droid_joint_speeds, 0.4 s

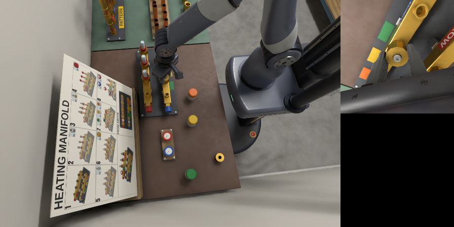R joints 4 37 100 0 43 -140, 461 -27 91, 0 0 -100, 69 72 0, 34. Torso joints 519. Base. Camera 507 369 801, -6 -31 -95, -99 12 3

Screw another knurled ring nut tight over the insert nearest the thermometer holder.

[0.00, 0.04, 0.01, 0.00, -0.04, 0.00, 0.77, 0.000, 0.000, 0.000, 0.000]
